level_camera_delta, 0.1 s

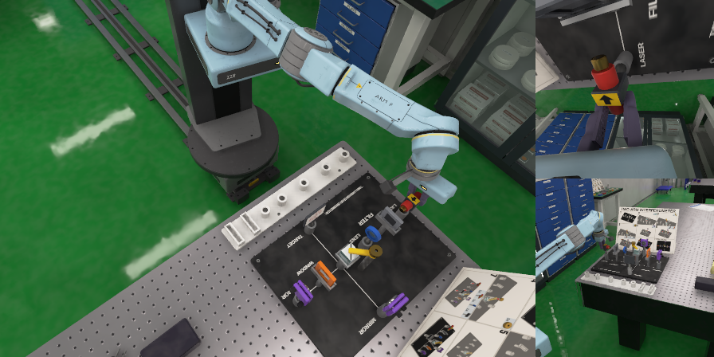R 376 771 406, 12 98 -16, -61 20 77, 21. Camera 860, 3 87 50, 100 -3 0

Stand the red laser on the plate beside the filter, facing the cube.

R500502500500500500515
